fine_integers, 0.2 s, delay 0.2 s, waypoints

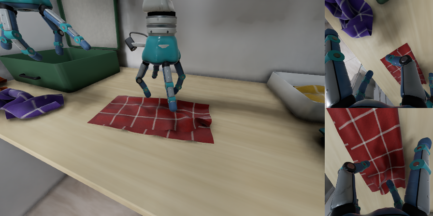R 442 28 879, 0 0 -100, 32 -95 0, 56, tips 0 -35 123, 95 0 110, 0 35 123, -92 0 112. L 443 291 971, 1 0 -100, 100 0 1, 44, tips 0 29 123, 96 0 108, 0 -28 123, -96 0 108. Base. Head 4 34. Camera 166 6 1014, 83 6 -56, 7 -100 0
44226,2808,87863,-30955,-5131,47,5594,0,-3477,12338,9491,0,10977,0,3457,12307,-9242,0,11186,44311,29145,97078,22147,22218,68,4367,0,2868,12336,9649,0,10814,0,-2839,12306,-9633,0,10813,0,0,0,706,5948

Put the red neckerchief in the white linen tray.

45290,5055,86968,-31376,-1106,50,5582,0,-3486,12336,9691,0,10778,0,3468,12301,-9621,0,10798,44311,29151,97024,22148,22217,64,4399,0,2866,12340,9657,0,10806,0,-2872,12315,-9511,0,10931,-6,3,-8,706,5930
